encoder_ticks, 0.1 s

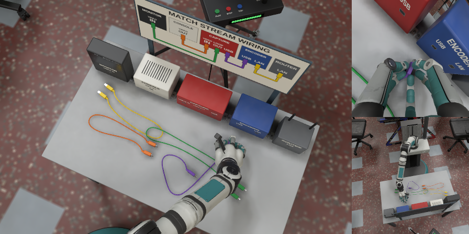R joints 26 51 87 70 24 10, 762 -227 22, 63 13 -76, -4 -98 -20, 22, tips 0 -19 147, 19 -6 147, 12 16 146, -10 15 145, -17 -6 145. Torso joints 664. Base. Camera 388 -180 1403, 27 13 -95, 42 -91 0
2339,2623,3034,2849,2325,2157,22,0,-19,147,19,-6,147,12,16,146,-10,15,145,-17,-6,145,664,0,0,2048

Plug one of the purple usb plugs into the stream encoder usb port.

2338,2625,3035,2853,2324,2153,5,0,-10,142,5,-2,140,4,5,140,-4,6,140,-7,-2,140,664,0,0,2048
